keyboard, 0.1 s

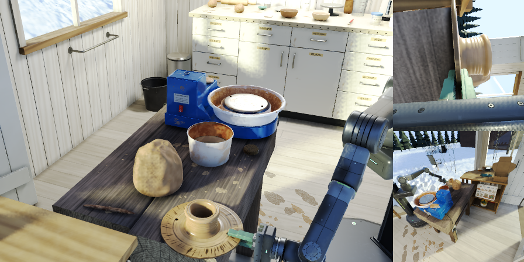R 115 800 856, -93 0 37, 0 -100 0, 9. Base. Camera 801, 1 47 88, 100 -1 0

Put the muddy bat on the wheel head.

> x9
